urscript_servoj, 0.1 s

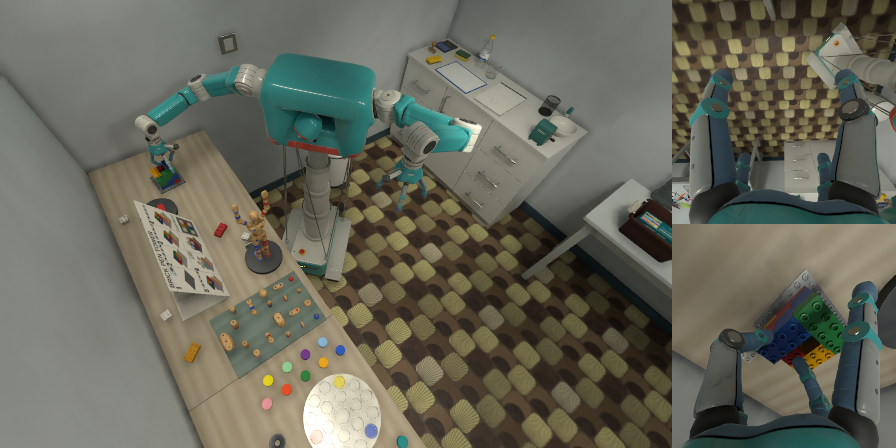R joints -27 58 25 83 64 -82 11, 173 -705 101, 1 0 -100, 78 -62 1, 35, tips 0 -25 123, 86 0 117, 0 23 122, -90 0 114. L joints 87 75 -51 95 -73 115 -46, 431 352 517, 0 0 -100, -2 -100 0, 126, tips 0 73 123, 73 0 123, 0 -73 123, -73 0 123. Torso joints 565. Base. Camera 1119 218 1321, -54 -4 -84, -19 98 7
servoj([-0.4742, 1.0137, 0.4379, 1.4416, 1.1181, -1.4365, 0.1907]) # right
rq_move(185) # right
set_thumb([0.000, -0.025, 0.123]) # right
set_index([0.086, 0.000, 0.117]) # right
set_middle([0.000, 0.023, 0.122]) # right
set_ring([-0.090, 0.000, 0.114]) # right
servoj([1.5174, 1.3071, -0.8925, 1.6565, -1.2801, 2.0021, -0.8023]) # left
rq_move(0) # left
set_thumb([0.000, 0.073, 0.123]) # left
set_index([0.073, 0.000, 0.123]) # left
set_middle([0.000, -0.073, 0.123]) # left
set_ring([-0.073, 0.000, 0.123]) # left
set_torso([0.565])
set_base([0.000, 0.000, 0.0000])

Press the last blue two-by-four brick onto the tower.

servoj([-0.4761, 1.0131, 0.4388, 1.4411, 1.1183, -1.4354, 0.1883]) # right
rq_move(198) # right
set_thumb([0.000, -0.021, 0.124]) # right
set_index([0.096, 0.000, 0.108]) # right
set_middle([0.000, 0.020, 0.123]) # right
set_ring([-0.096, 0.000, 0.108]) # right
